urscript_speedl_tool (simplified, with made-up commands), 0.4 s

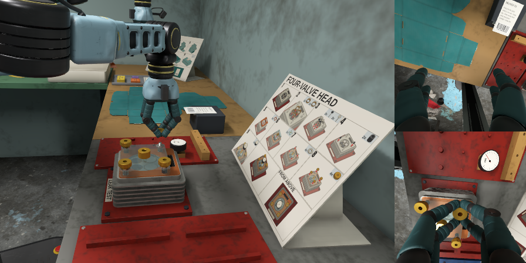R -75 273 655, 0 100 0, 95 0 31, 0, tips 19 -7 130, 19 7 130, -19 8 130, -19 -8 130. L -197 123 1111, 0 100 0, 48 0 -88, 112, tips 19 66 131, 19 -66 131, -19 -66 131, -19 66 131. Base. Camera 1213, 3 38 92, 100 -7 0

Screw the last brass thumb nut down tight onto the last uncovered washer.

right: speedl(in_tool([-0.009, -0.002, 0.005, -0.01, 0.00, -0.13]), a=5)
right: rq_move(255)
right: set_thumb([0.000, 0.000, 0.000])
right: set_index([0.000, 0.000, 0.000])
right: set_middle([0.000, 0.000, 0.000])
right: set_ring([0.000, 0.000, 0.000])
left: speedl(in_tool([0.000, 0.000, 0.000, 0.00, 0.00, 0.00]), a=5)
left: rq_move(0)
left: set_thumb([0.000, 0.000, 0.000])
left: set_index([0.000, 0.000, 0.000])
left: set_middle([0.000, 0.000, 0.000])
left: set_ring([0.000, 0.000, 0.000])
set_base([0.000, 0.000, 0.000])
